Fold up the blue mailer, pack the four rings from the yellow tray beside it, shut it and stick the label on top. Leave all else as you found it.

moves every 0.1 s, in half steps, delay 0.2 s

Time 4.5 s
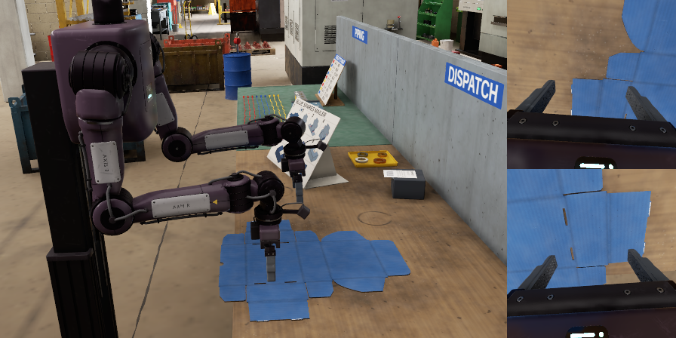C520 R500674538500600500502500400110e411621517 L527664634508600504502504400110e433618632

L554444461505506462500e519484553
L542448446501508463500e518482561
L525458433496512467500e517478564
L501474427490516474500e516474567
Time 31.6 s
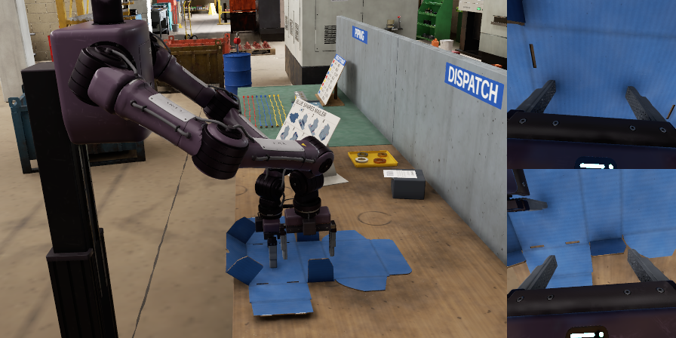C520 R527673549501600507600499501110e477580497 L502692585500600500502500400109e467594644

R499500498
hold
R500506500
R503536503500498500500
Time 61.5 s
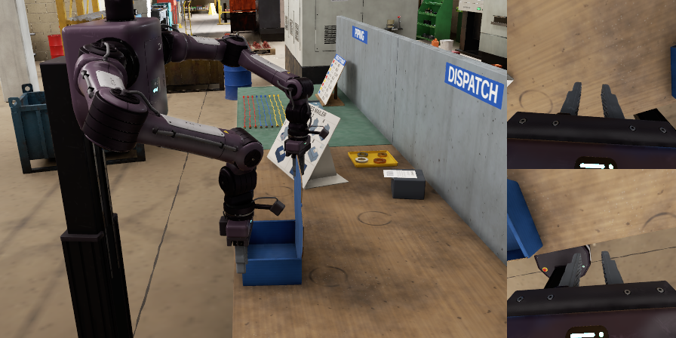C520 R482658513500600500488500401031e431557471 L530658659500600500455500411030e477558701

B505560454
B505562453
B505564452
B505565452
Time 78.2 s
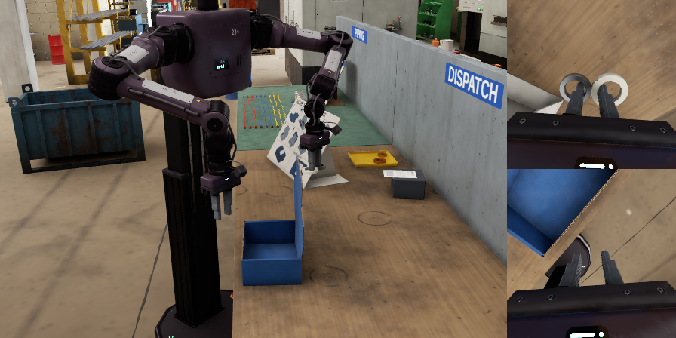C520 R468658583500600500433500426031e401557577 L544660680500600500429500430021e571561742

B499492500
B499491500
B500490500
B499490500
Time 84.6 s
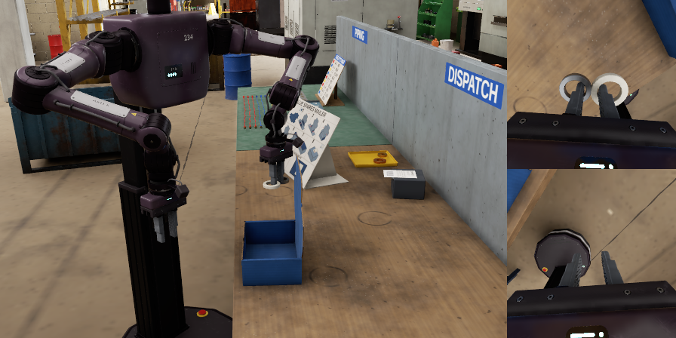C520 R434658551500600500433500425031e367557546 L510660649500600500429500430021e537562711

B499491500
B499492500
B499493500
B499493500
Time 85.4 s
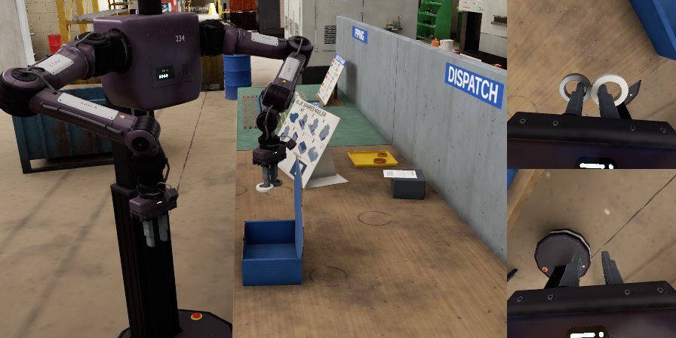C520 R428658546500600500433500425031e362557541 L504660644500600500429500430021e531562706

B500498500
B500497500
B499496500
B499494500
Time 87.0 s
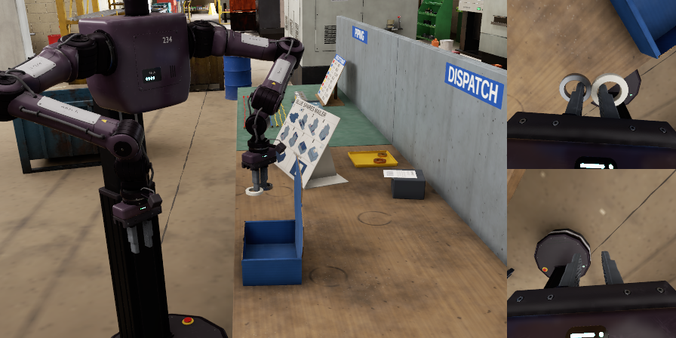C520 R420658538500600500433500425031e353557533 L495660636500600500429500430021e522562698

B499496500
hold
B500499500
B500498500
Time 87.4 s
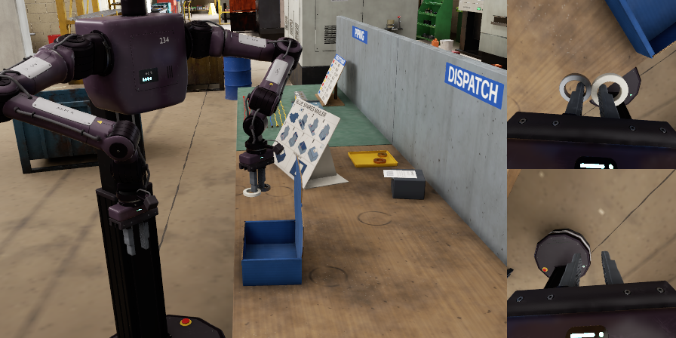C520 R418658537500600500433500425031e351557532 L494660634500600500429500430021e521562697

B500495500
B499493500
B499492500
B500493500
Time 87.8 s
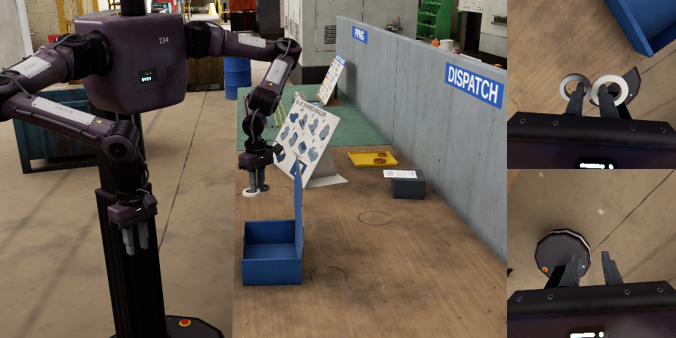C520 R418658536500600500433500425031e350557531 L493660634500600500429500430021e519562695

hold
hold
hold
hold
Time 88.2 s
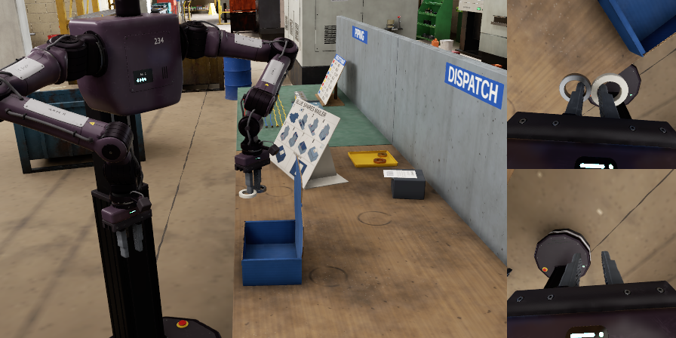C520 R415658534500600500433500425031e349557529 L491660631500600500429500430021e518562694

hold
hold
hold
hold
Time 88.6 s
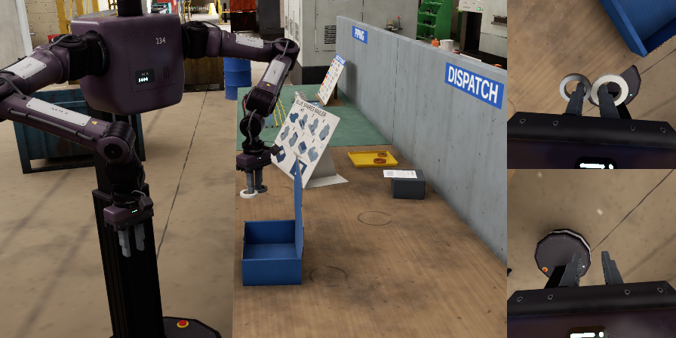C520 R416658535500600500433500425031e349557529 L491660632500600500429500429021e518562694

hold
hold
hold
hold
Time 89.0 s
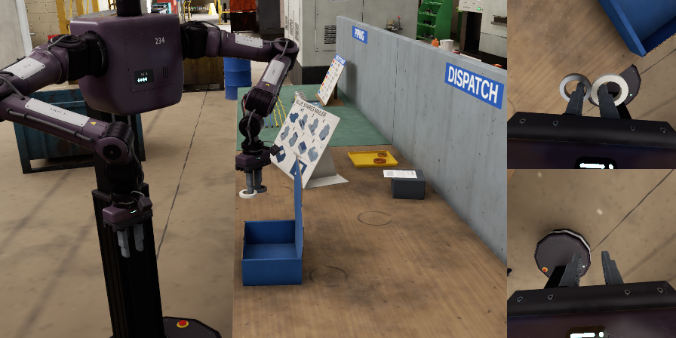C520 R416658534500600500433500425031e349557529 L491660632500600500429500430021e518562694

hold
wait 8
L499500498
L505504479500498500500
L511508455500496500500
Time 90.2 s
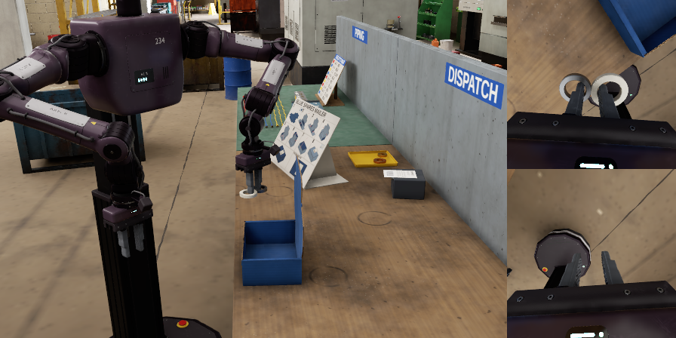C520 R416658534500600500433500425031e349557529 L491660632500600500429500430021e518562694

L517512430500494500500
L521514413500492500500
L519514406500492500500
L513512403499494498500e485510407
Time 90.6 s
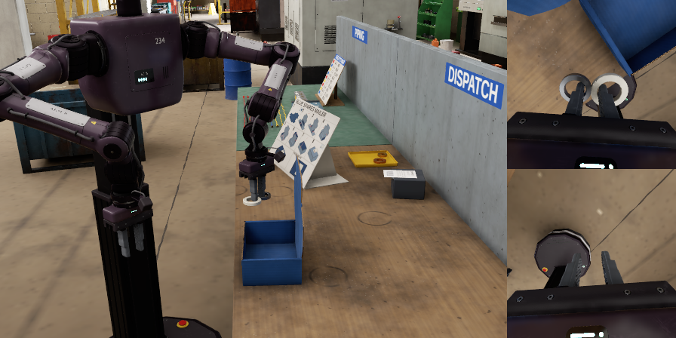C520 R416658534500600500433500425031e349557529 L495663617500600500432500426021e518565680

L507508404e479508408
L505504402e472508406
L502504401e464506407
L503504403e455506408
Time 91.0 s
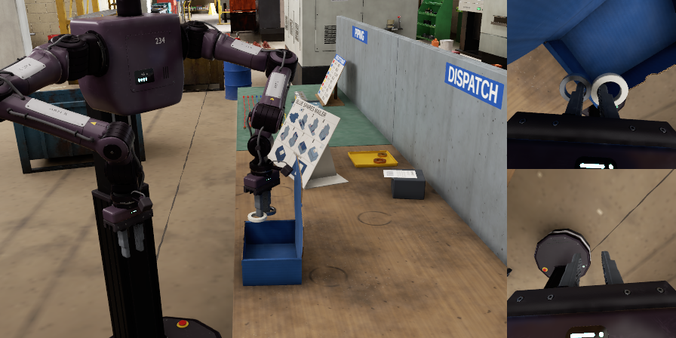C520 R416658534500600500433500425031e349557529 L497666598500600501435501424021e515567665

L502504408498500501500e450504410
L501504416
L501502438
L500500464
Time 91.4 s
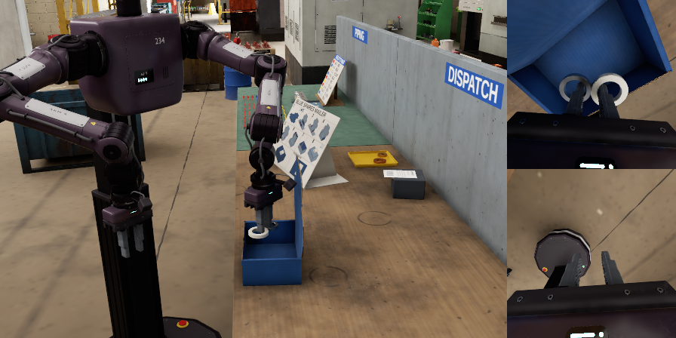C520 R416658534500600500433500425031e349557529 L498667573500600500434500425021e503568641

L501498487
L502498499
hold
hold
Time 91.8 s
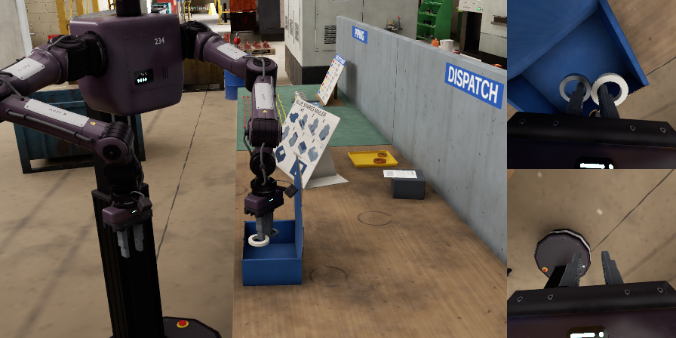C520 R415658534500600500433500425031e349557529 L498668568500600500434500424021e499568636

hold
hold
hold
L498498507
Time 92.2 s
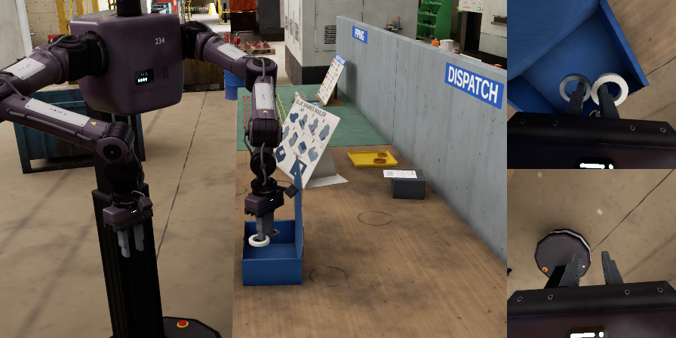C520 R416658534500600500433500425031e349557529 L498668568500600500434500424021e498568636

hold
hold
hold
L501520504499500496500
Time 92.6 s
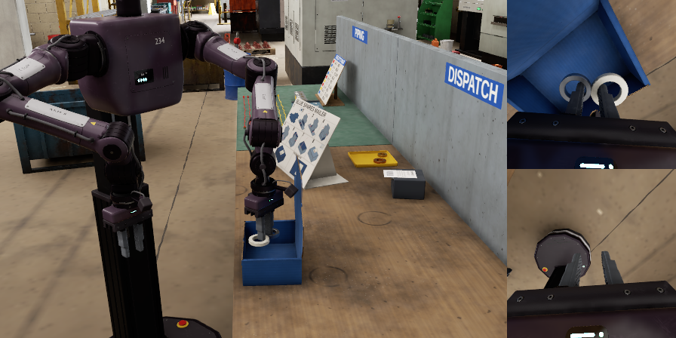C520 R416658534500600500433500425031e349557529 L498668568500600500434500424021e499568636

L504544505496500495500
L508564505494500496500
L510574505493500494500
L508566504
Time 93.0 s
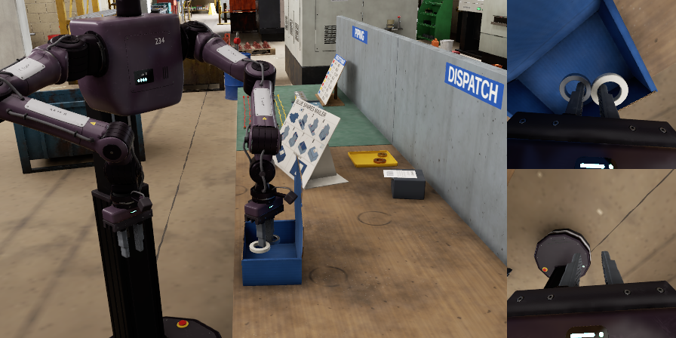C520 R415658534500600500433500425031e349557529 L499675568502600498434500424021e497571636

L506550504497500497500
L501534504
L500524504499500498500
L499510503
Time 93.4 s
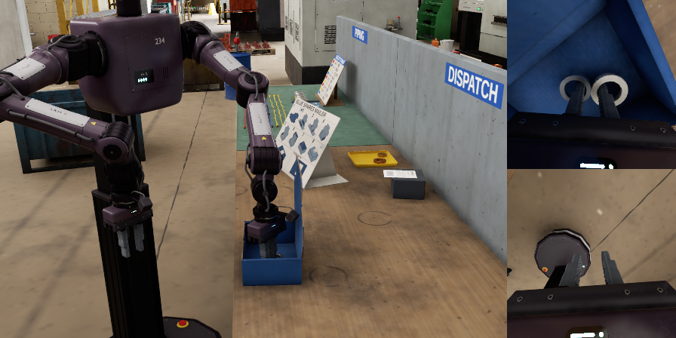C520 R416658534500600500433500425031e349557529 L500689568505600496435500424021e491579635

hold
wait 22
L500498504500500500510
hold
hold
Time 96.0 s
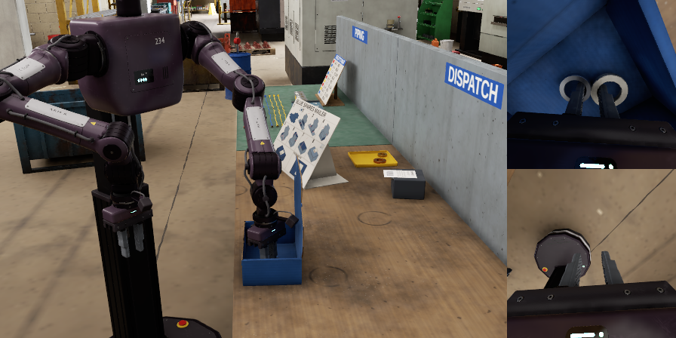C520 R416658534500600500433500425031e349557529 L500691568505600496434500424021e488581633

hold
hold
hold
L498492505
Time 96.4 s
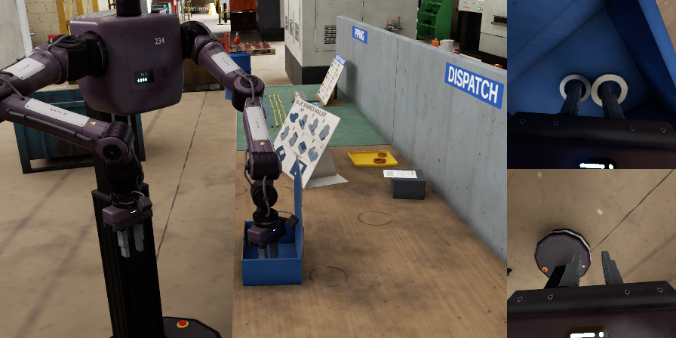C520 R416658534500600500433500425031e349557529 L500691568505600496434500424031e488581633

L498470505
L498444507e535466508
L493418511501500504500
L486404520505500507500
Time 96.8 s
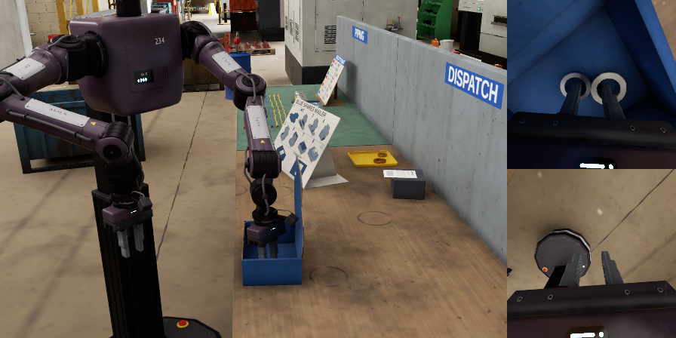C520 R416658534500600500433500425031e349557529 L500687568505600496434500424031e494577636

L487412545504498505500
L489430574504500505500
L494458598503500503500
L497480612e548484585
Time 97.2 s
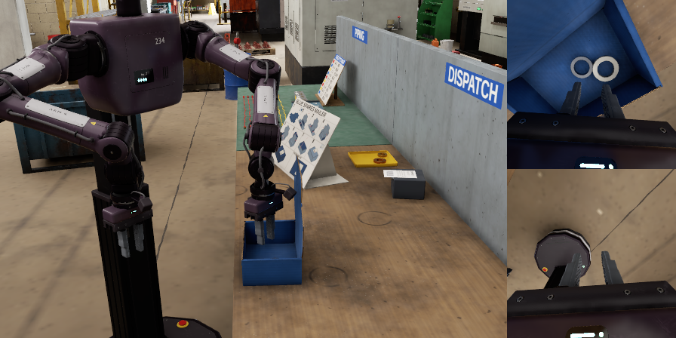C520 R416658534500600500433500425031e349557529 L498670573503600498435500424031e503570642

L496490617e540488592
L495492615
L495494615
L497492614503500501500
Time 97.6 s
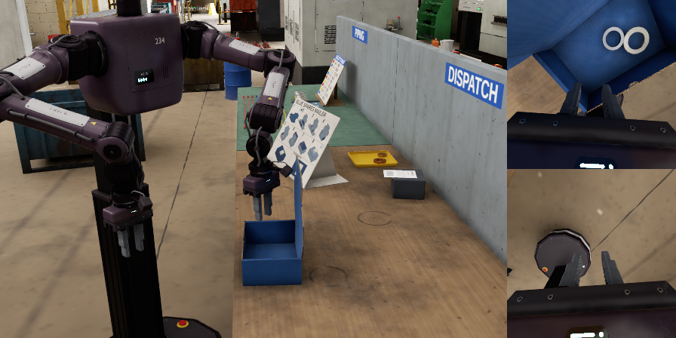C520 R416658534500600500433500425031e349557529 L497663599502600499435500424031e516566668

L497492614
L499492613501500502500
L504492614e494476606
L515492610e486470601
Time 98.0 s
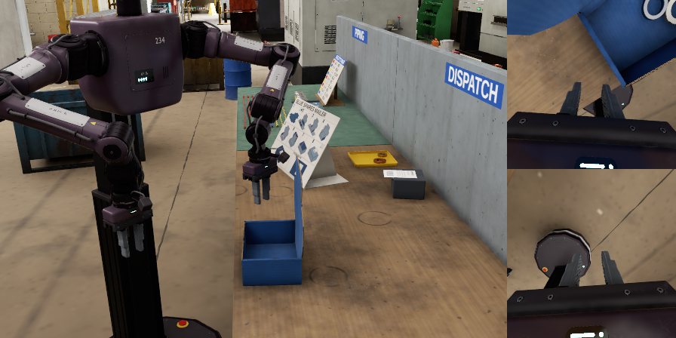C520 R416658534500600500433500425031e349557529 L497662621502600499435500424031e518564685

L541492594503500501500
L568492575
L592492543
L607494512
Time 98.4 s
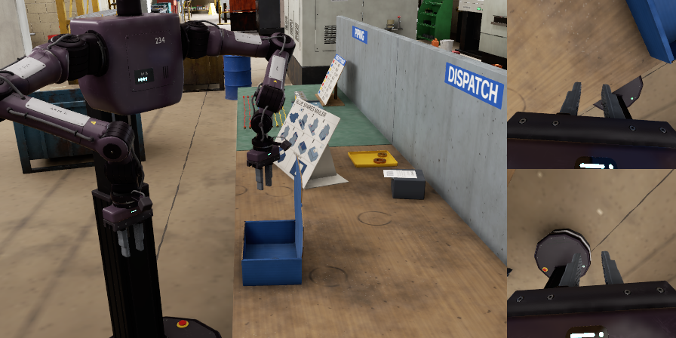C520 R416658535500600500433500425031e349557529 L501660644501600500435500424031e515558709

L609494494
L608494486
L607494484e518498455
L607494484e519500446
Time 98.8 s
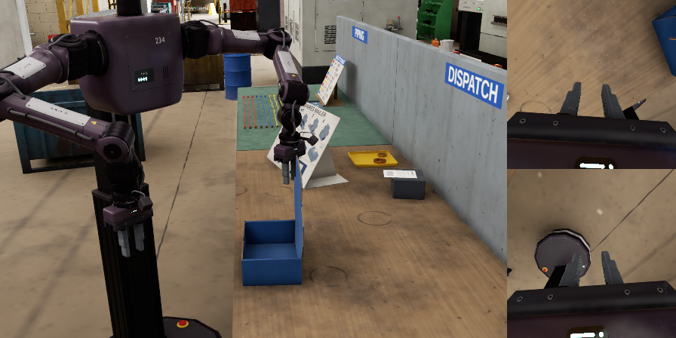C520 R416658535500600500433500425031e349557529 L524659649500600500435500424031e514555713

L607494484499498498500e518502440
L605496485e518504432
L601494484
L589494486
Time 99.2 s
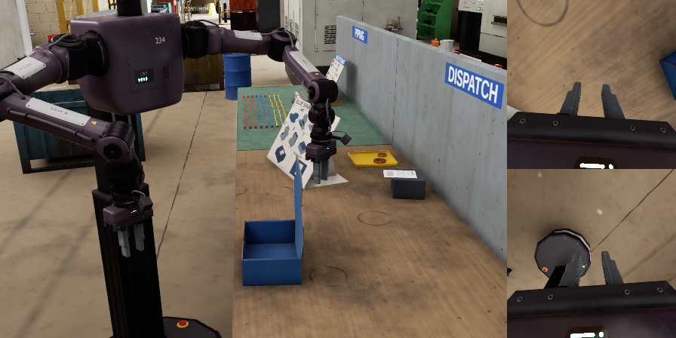C520 R416658535500600500433500425031e349557529 L548658645500600500435500424031e518555703

L563496492
L535496498
L513498501
hold
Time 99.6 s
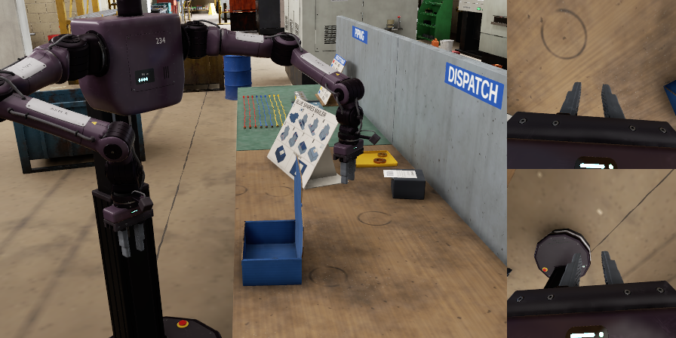C520 R416658534500600500433500425031e349557529 L569658641500600500435500424031e520557688

hold
hold
L498498501
hold
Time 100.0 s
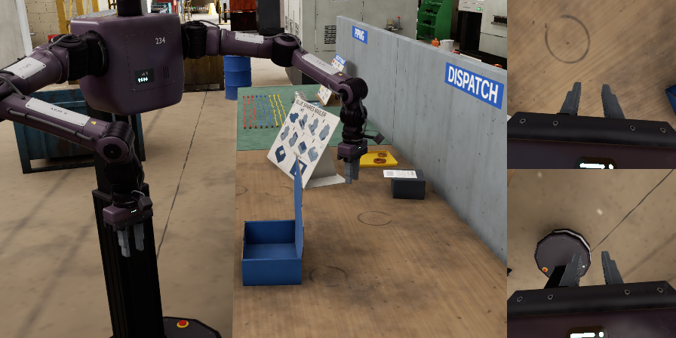C520 R416658535500600500433500425031e349557529 L570658641500600500435500424031e520557687

L497498499
hold
L496498500
hold
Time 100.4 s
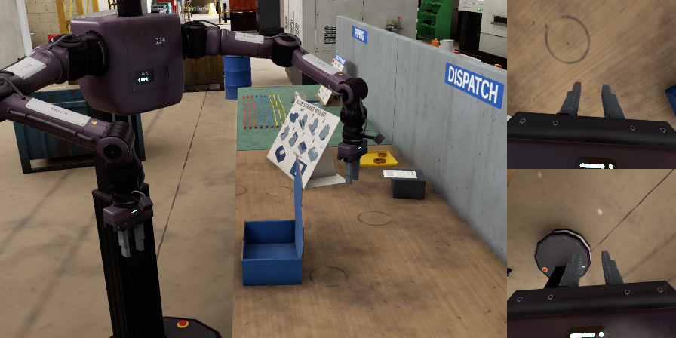C520 R416658534500600500433500425031e349557529 L570658641500600500435500424031e520557687

hold
hold
B500502500
B499507500
B497515501
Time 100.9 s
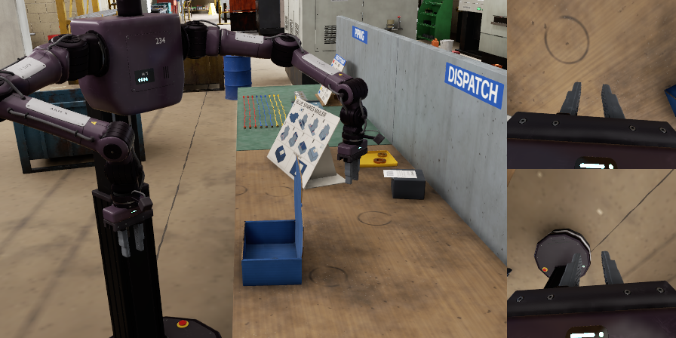C520 R416658535500600500433500425031e349557530 L570657641500600500436500424031e520557687

B496524501
B495532501
B494538501
B493544501
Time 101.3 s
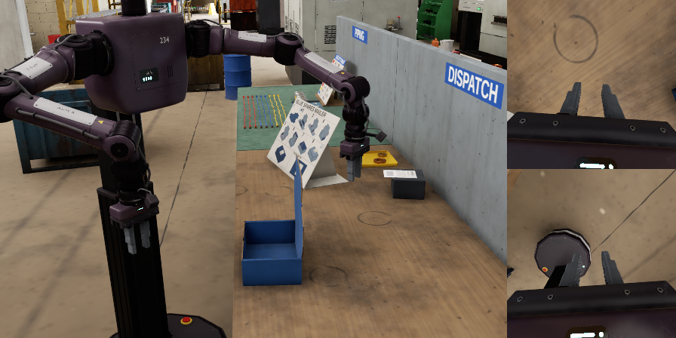C520 R421658543500600500434500425031e354557538 L575657649501600500436501423031e525557696

B492549501
B491554502
B491557502
B490559502
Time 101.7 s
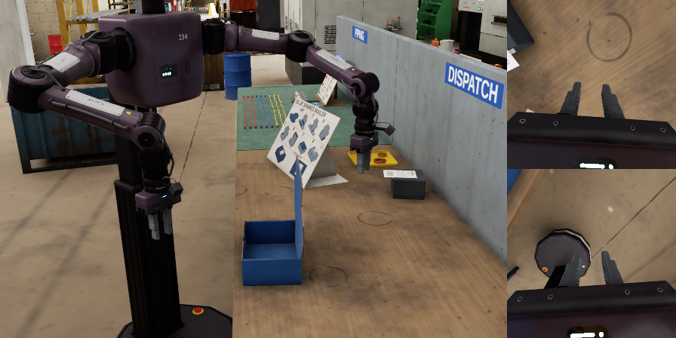C520 R432658559500600500434500425031e363557551 L585658666500600500436501423031e533557709

B490560502
B490562502
B490561502
B491559502
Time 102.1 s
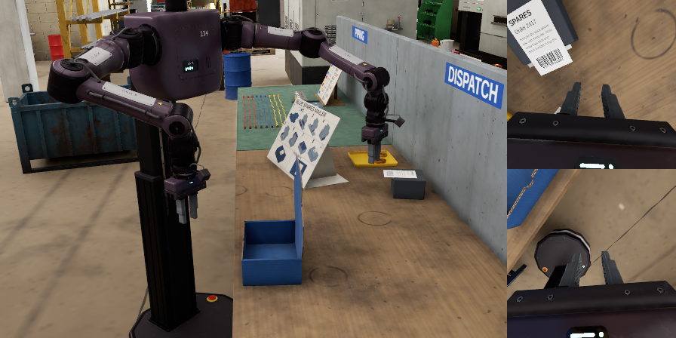C520 R447658582500600500434500425031e378557573 L600657690500600500436500423031e547557733

L496498501 B491556502
B492552501
B492546501
B493541501
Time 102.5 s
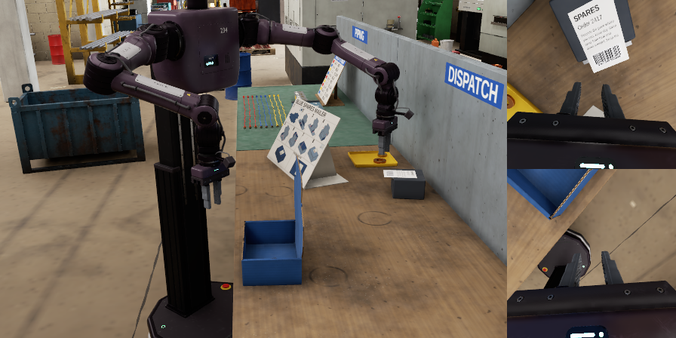C520 R462658605500600500435500424031e393557596 L614658714500600500437500422031e561557756

B494535501
B496528501
B497521501
B498513501
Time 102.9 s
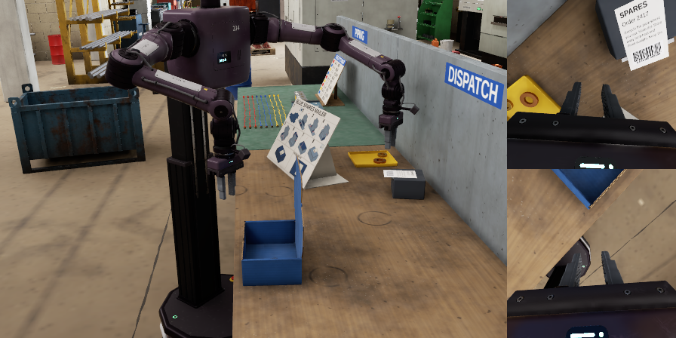C520 R471658620500600500435500424031e403557612 L623658729500600500437500422031e571557773

hold
hold
hold
hold
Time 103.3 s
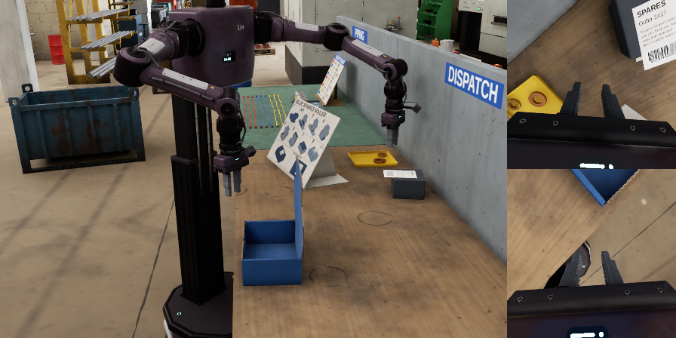C520 R474658624500600500435500424031e407557617 L626658734500600500437500422031e574557778

hold
hold
L501504525500496500540
L502508551500492500540
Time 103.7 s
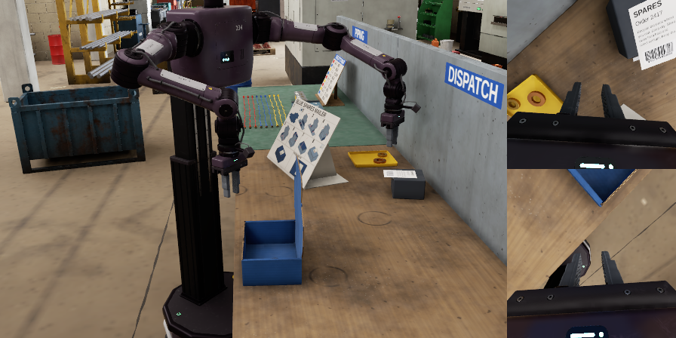C520 R474658623500600500435500424031e407557617 L625658733500600500437500422031e574557778

L503512578500490500540
L506514596500486500540
L507518606498484501532
L506520609498484501500
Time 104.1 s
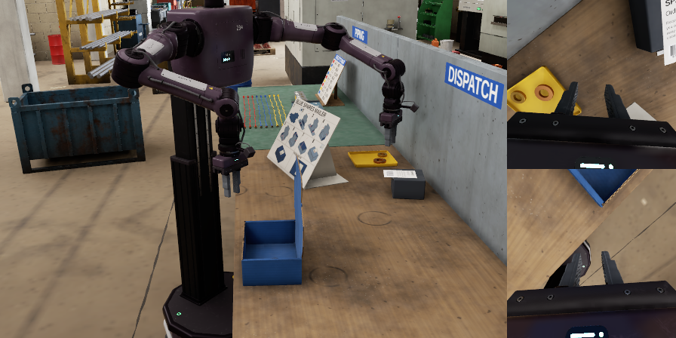C520 R474658623500600500435500424031e407557617 L627660746500600501442501418048e574557785

L508518608499484498500
L508518608500484500500
L507520606500484500500
L506524602500484500500
